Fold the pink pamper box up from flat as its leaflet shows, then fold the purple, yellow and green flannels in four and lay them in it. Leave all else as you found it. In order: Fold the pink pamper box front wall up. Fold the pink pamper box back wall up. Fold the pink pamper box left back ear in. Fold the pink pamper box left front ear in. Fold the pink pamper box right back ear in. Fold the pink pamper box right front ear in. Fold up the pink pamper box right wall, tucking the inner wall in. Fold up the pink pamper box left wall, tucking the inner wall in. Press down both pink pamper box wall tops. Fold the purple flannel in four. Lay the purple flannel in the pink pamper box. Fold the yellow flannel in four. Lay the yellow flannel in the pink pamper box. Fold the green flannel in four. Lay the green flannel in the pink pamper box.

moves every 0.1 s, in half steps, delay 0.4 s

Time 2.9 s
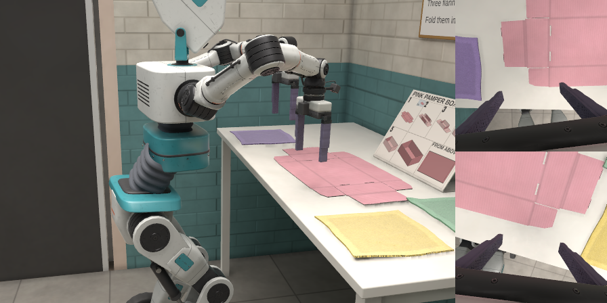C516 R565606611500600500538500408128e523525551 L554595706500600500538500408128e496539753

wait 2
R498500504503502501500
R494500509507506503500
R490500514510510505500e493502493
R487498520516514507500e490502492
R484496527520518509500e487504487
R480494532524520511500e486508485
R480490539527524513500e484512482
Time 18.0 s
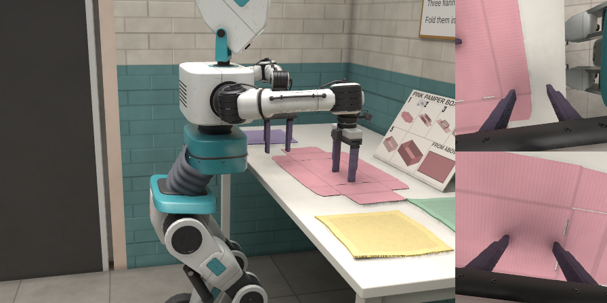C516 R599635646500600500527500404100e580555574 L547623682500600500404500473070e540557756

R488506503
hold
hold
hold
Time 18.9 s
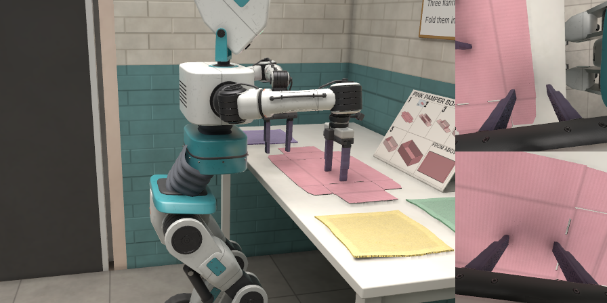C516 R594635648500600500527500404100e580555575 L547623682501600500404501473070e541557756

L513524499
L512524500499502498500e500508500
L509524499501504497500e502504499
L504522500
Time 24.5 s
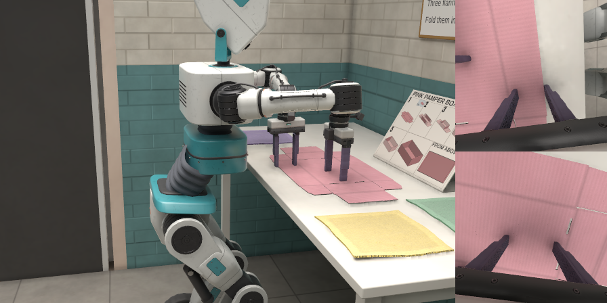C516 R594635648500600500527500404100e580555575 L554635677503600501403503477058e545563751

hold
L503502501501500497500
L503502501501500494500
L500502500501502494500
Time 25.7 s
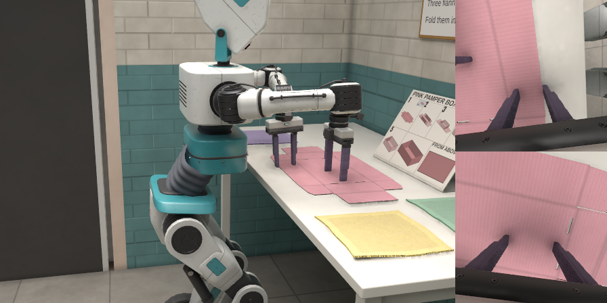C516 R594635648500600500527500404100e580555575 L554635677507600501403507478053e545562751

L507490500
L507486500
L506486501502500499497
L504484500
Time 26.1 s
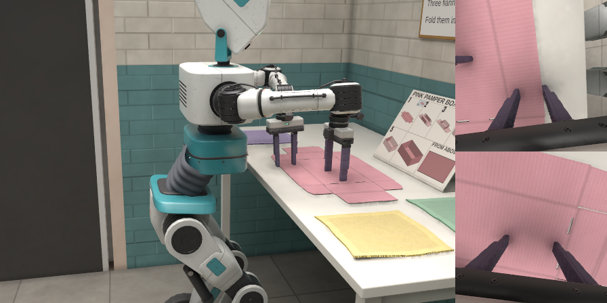C516 R594635648500600500527500404100e580555575 L554634677506600501403506479050e544562751

L504482500500500500497
L508480502
L509478504500500500497e496478505
L511476503e498482501
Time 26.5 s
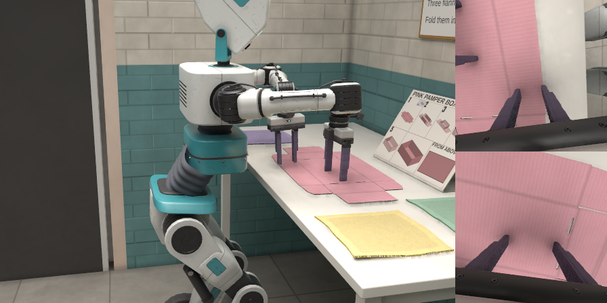C516 R594635648500600500527500404100e580555575 L556632677507600502403507479047e544560751

L514474503500500500497e498488501
L517474504e497484502
L518478503500500500497e498490501
L513486501e498492501
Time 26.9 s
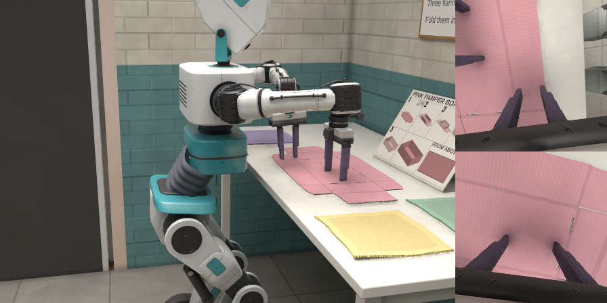C516 R594635648500600500527500404100e580555575 L557627678507600502403507479041e544556751

Le500498500
hold
hold
hold
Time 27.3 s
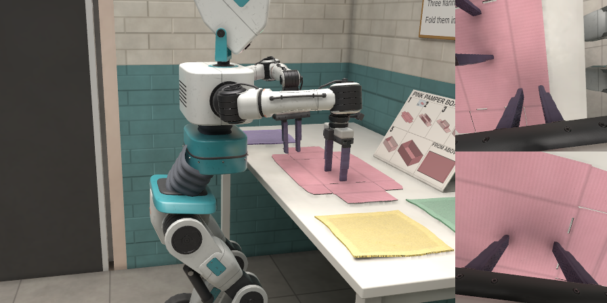C516 R594635648500600500527500404100e580555575 L561621678507600502403507479035e544554751

hold
L500508500498500501532
L497516499499500503540
L496522500499500503540
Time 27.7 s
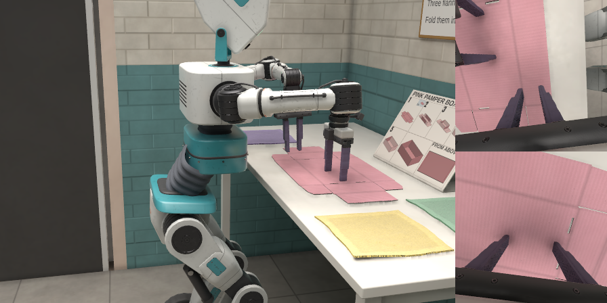C516 R594635648500600500527500404100e580555575 L561621678507600502403507479035e544554751

L496524500499502503540
L496526500499502503540
L497526499499500503524
L497526499
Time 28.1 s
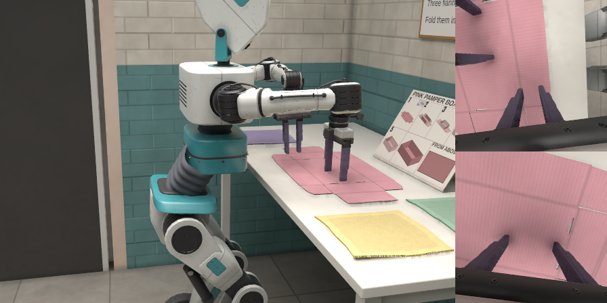C516 R594635648500600500527500404100e580555575 L561623678506600501402506479036e544555751

L497526499499500503500
L500526500
L503526501499502503500
L501522502
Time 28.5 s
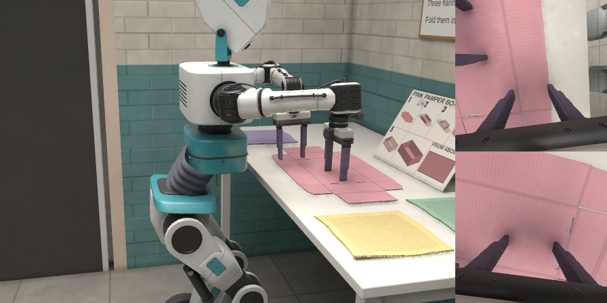C516 R594635648500600500527500404100e580555575 L560629678504600501402504479083e544559752

L501518502499500503500
hold
hold
L501510502499500503497
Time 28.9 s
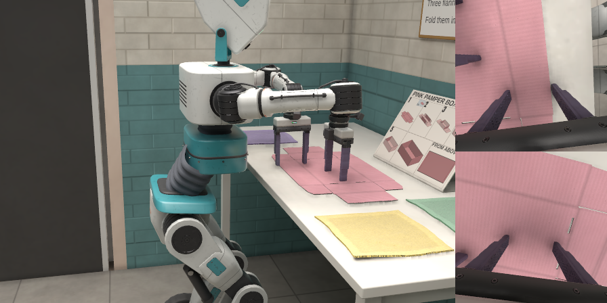C516 R594635648500600500527500404100e580555575 L559635678502600500402502480093e544563752

hold
hold
L500510500500500504497
hold
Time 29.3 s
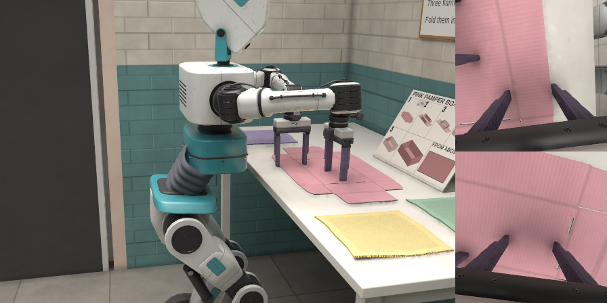C516 R594635648501600500527500404100e580555575 L559635678502600500402502480092e544563752

hold
L500510500499500503500
hold
hold
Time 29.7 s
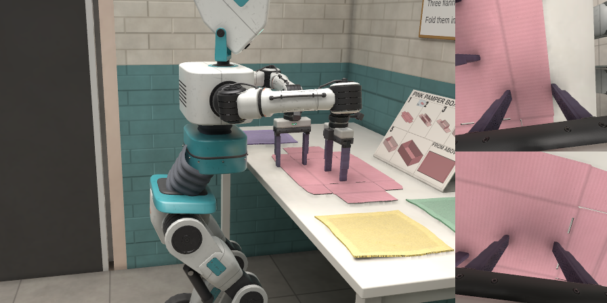C516 R594635648501600500527500404100e580555575 L560635678502600500402502480091e544563752

hold
hold
hold
hold
hold
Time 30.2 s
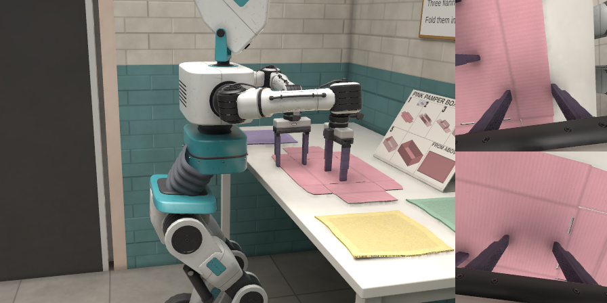C516 R594635648501600500527500404100e580555575 L560635678503600501402503480090e544563752

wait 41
L500506500498500508500
L500504500499500513500
L502502499496500517500
L503500501495500522500
L503496501495500527500
L503496501495500527500
L503500501495500518497
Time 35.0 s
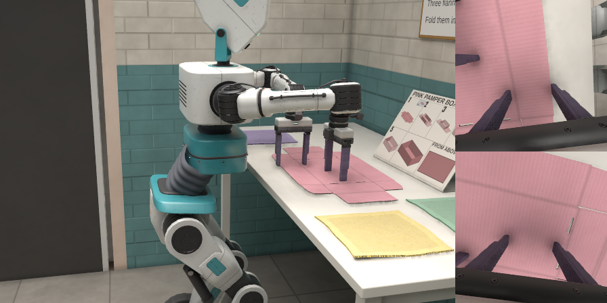C516 R594635648501600500527500404100e580555575 L560635678498600500402498480090e544563752

L502504499498500508500
hold
hold
hold
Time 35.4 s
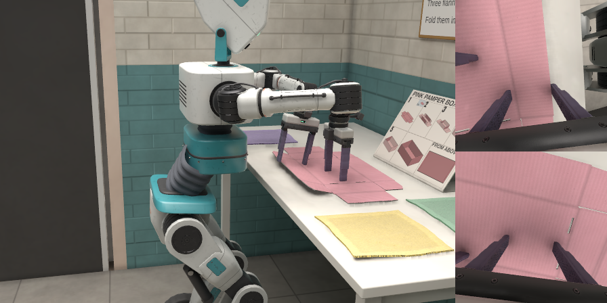C516 R594635648501600500527500404100e580555575 L560633678482598496404481481089e544565751

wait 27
L503500501496500517500
L506494501494500528500e508506486
L507492500494500532500
L508492502492500533497
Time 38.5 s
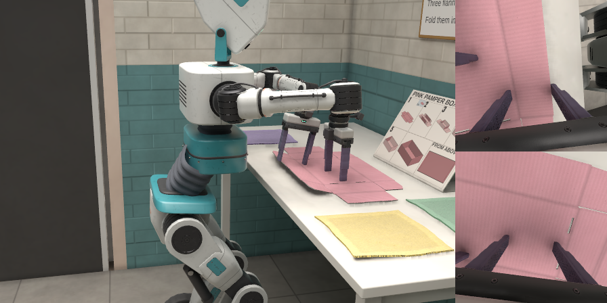C516 R594635648501600500527500404100e580555575 L560632678481598496404481481089e545565751

L506492501492500533497
L507492500494500532500
L506492501495500534497
L506492501494500532500e514508465
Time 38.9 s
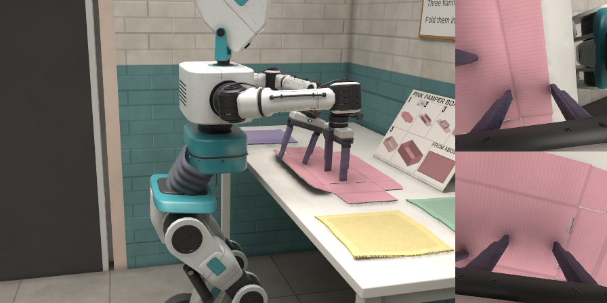C516 R594635648501600500527500404100e580555575 L561630679467594494408466481086e546566748

L506492501494500532497e513498464
L506494501495500527500
L504496500498500515500
hold
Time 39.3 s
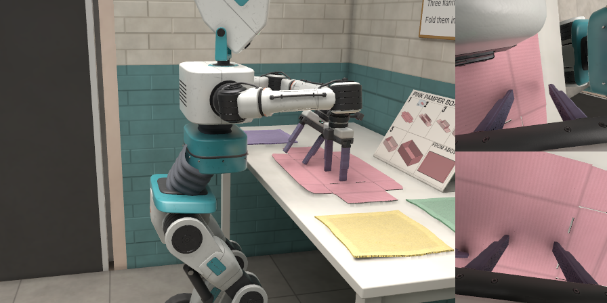C516 R594635648500600500527500404100e580555575 L563628679445583489419444484080e549570742

L500500500
hold
L500500500499500498497
L499498498503500486500
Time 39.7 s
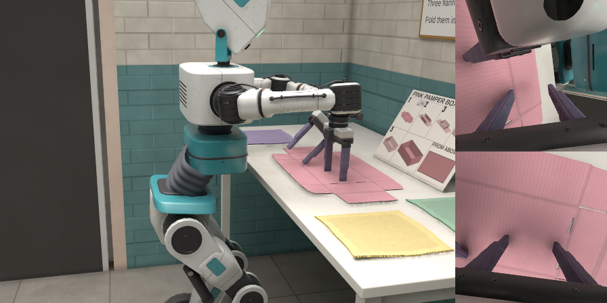C516 R594635648500600500527500404100e580555575 L564626679431571486430430486077e552570735

L498494497506500472500
L495492496506500465500
L492490495505498466497
L488492496505498466500e485464536
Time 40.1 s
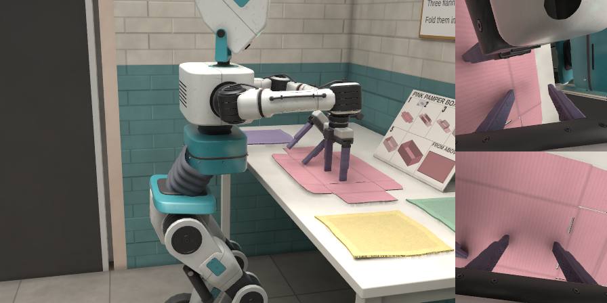C516 R594635648500600500527500404100e580555575 L563626679434574487427433485077e551569736

L483496496506500465497e482460535
L481500496506500465500
L481504496508500467497
L482506497508500467500
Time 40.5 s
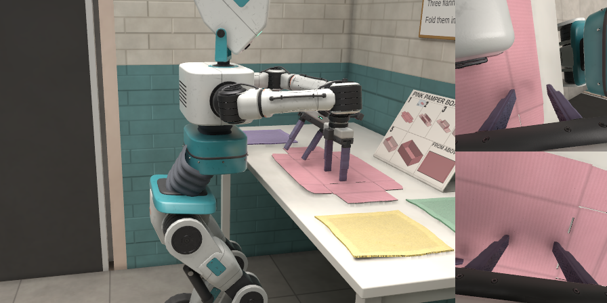C516 R594635648500600500527500404100e580555575 L562624678456590491412455482071e547561745

L483506499506500468500
L483506499506500468500
L485506498506500465497
L487502499506500465500e499468491
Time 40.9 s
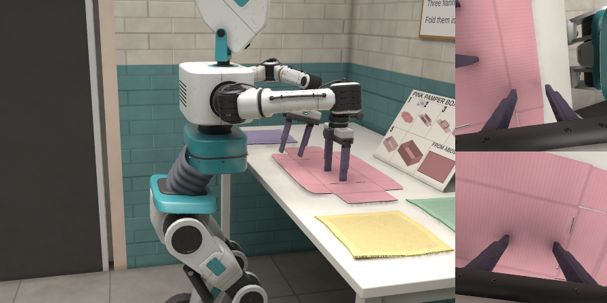C516 R594635648500600500527500404100e580555575 L558624677479598496404479480065e545556749

L492504498506502468500
L498516501505500478500
L506528501503500489500
L506534501500500493500
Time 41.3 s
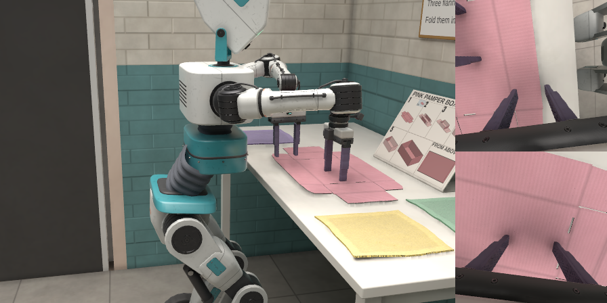C516 R594635648500600500527500404100e580555575 L554625677506600501402506479062e543551751

L506532501500500493500
L504520500
hold
hold
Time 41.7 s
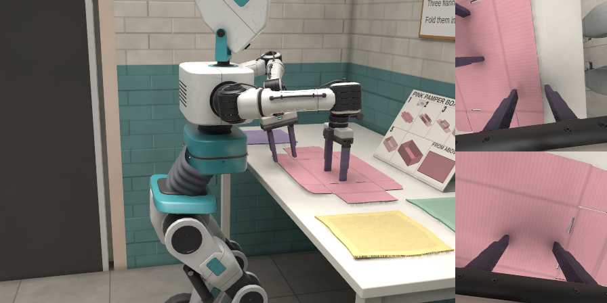C516 R594635648500600500527500404100e580555575 L554630677521598504404521480062e545548748

L506500501
L511500503502500499500
L511498503501500497500
L508496502501500494500
L504492502502500492500
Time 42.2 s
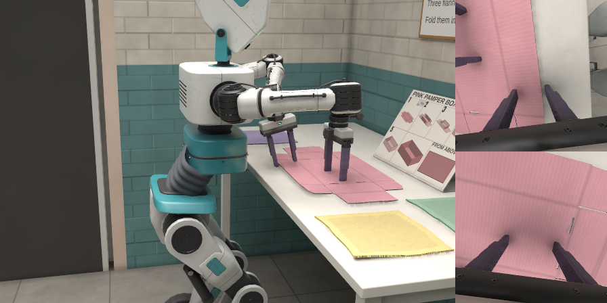C516 R594635648500600500527500404100e580555575 L554633677523597505405524480062e545551747

L503486501503500489497
L504484500501500487500
L504482500501500487500
L507480500503500489500
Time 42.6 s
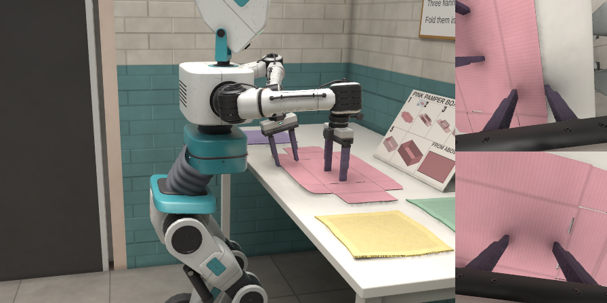C516 R594635648500600500527500404100e580555575 L556633678525597505405526480062e545550747

L510480501503500489500
L510480501502500492500
L513480501501500494500
L517480501
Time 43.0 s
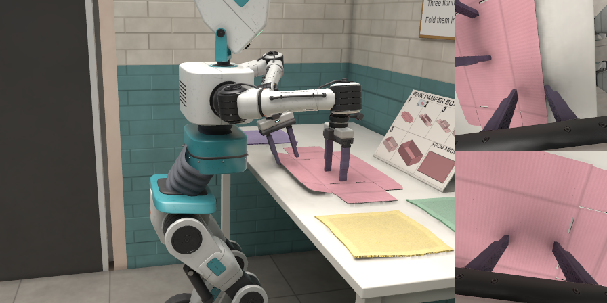C516 R594635648500600500527500404100e580555575 L556629678534594507408535481062e546548745

L520480502499498498500
L524480501497498502500
L529482501497500507500
L532488501496500509500
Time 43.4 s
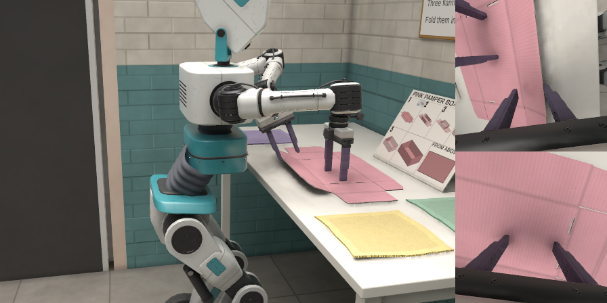C516 R594635648501600500527500404100e580555575 L558625678539592509410540482060e546545744

L529492501496498512500
L520494502496498509500
Le494494506
hold
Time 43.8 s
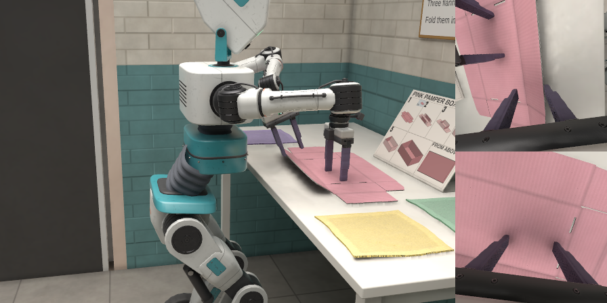C516 R594635648501600500527500404100e580555575 L562622679536593508409537482059e544544747

hold
L511490498500508493500
L516482499501514487500
L520478502500510486500
